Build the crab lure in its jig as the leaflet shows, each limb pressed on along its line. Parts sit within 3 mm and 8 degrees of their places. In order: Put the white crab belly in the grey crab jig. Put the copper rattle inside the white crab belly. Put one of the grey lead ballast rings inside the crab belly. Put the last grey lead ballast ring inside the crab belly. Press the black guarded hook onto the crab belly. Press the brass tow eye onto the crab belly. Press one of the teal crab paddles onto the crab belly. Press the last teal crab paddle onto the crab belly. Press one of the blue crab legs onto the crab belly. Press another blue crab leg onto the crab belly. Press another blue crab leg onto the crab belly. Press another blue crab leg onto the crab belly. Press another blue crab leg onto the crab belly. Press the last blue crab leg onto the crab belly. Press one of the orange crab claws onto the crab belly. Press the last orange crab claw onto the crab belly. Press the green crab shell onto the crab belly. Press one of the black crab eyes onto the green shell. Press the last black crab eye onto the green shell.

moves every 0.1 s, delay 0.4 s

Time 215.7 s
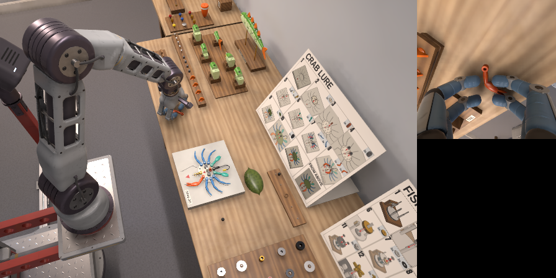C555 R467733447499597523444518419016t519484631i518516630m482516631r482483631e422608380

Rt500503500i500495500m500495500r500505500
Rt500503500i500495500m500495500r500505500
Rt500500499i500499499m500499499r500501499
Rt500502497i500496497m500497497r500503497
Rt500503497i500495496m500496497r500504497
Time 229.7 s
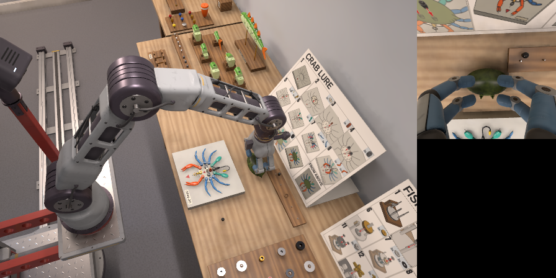C555 R541728386500600500532500405039t519473630i518527631m482527631r482471631e459622366

R501496499500445500500
R502501501500445500500
R502505502500449500500
R502506503500456500500
R501505503500468500500
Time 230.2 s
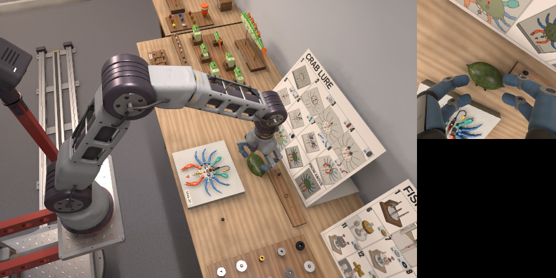C555 R541722385500600500587500450054t519465634i518535635m482535634r482465634e457620366

R501504502500479500500
R500502501500489500500
hold
hold
hold
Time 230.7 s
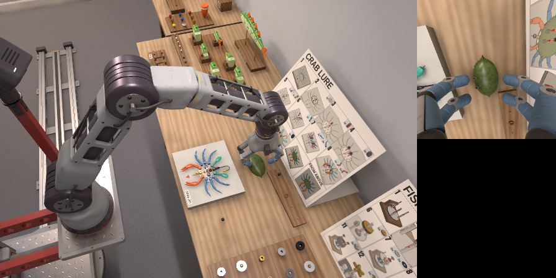C555 R542724386500600500598500522054t519465634i518535635m482535634r482465634e458621366

R500502500
R500504500
R500506500
R500506500500501500500
R500506500
R500506499
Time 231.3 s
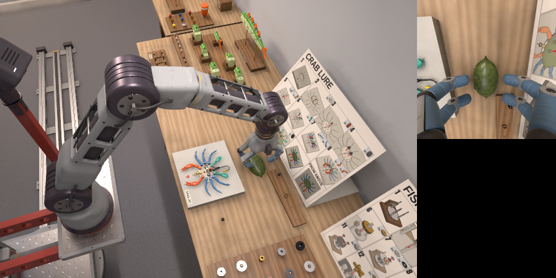C555 R542725386500600500596500528054t519465634i518535635m482535634r482465634e458621366

R500506499
R500507500
R500507500
R500507500
R500506500
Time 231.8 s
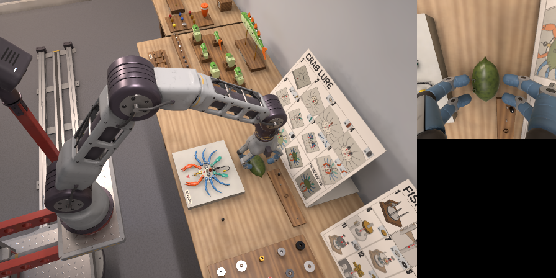C555 R542728386500600500596500527054t519465634i518535635m482535634r482465634e460622367

R500506500
R500505500
R500505500
R500504500
R500505500
